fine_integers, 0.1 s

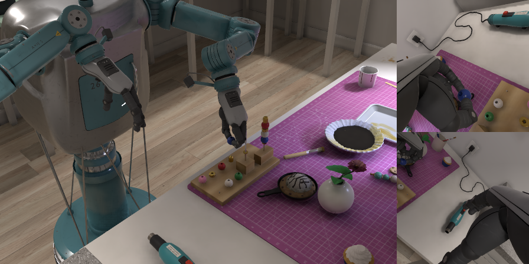R 429 -164 279, 0 0 -100, 100 0 0, 96, tips 15 -12 123, 21 106 124, 4 106 125. L 579 48 145, 0 -1 -100, -91 41 -1, 6, tips 18 -31 106, 18 -61 108, 6 -43 67. Camera 1152 -681 828, -56 60 -57, 74 67 -4
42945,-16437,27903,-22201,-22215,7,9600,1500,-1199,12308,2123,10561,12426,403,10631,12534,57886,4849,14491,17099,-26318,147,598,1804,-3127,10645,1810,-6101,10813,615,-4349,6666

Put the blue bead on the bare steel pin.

42940,-16441,27916,-22205,-22215,13,9600,1500,-1198,12308,2123,10560,12426,403,10630,12534,57665,8151,17321,17095,-26307,73,0,1838,-3402,10514,1896,-5595,10585,614,-4346,6428
